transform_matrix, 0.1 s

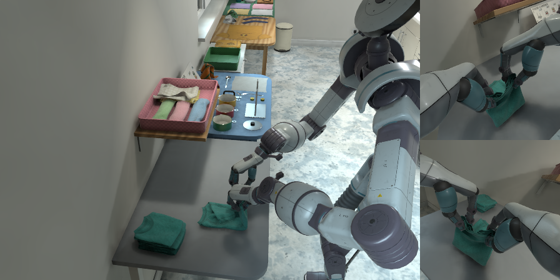R 508 134 867, 5 29 -96, 96 25 13, 0, tips 23 50 152, 31 69 154, 6 65 153. L 506 225 866, 5 -29 -95, -96 23 -13, 0, tips 22 -45 154, 29 -64 155, 6 -62 154. Base. Camera 456 1285 1892, 13 -82 -56, -99 -15 -1
right matrix: -0.273 0.961 0.051 0.508 0.925 0.247 0.290 0.134 0.266 0.126 -0.956 0.867; gripper: 0.000; thumb: 0.023 0.050 0.152; index: 0.031 0.069 0.154; middle: 0.006 0.065 0.153
left matrix: -0.258 -0.965 0.055 0.506 -0.928 0.232 -0.293 0.225 0.270 -0.126 -0.955 0.866; gripper: 0.000; thumb: 0.022 -0.045 0.154; index: 0.029 -0.064 0.155; middle: 0.006 -0.062 0.154
base: 0.000 0.000 0.000

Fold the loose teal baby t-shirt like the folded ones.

right matrix: -0.257 0.966 -0.007 0.524 0.928 0.249 0.277 0.134 0.269 0.064 -0.961 0.864; thumb: 0.026 0.078 0.140; index: 0.029 0.050 0.146; middle: 0.007 0.060 0.150
left matrix: -0.241 -0.970 -0.006 0.523 -0.933 0.234 -0.272 0.224 0.266 -0.060 -0.962 0.862; thumb: 0.025 -0.081 0.139; index: 0.029 -0.039 0.144; middle: 0.007 -0.052 0.149
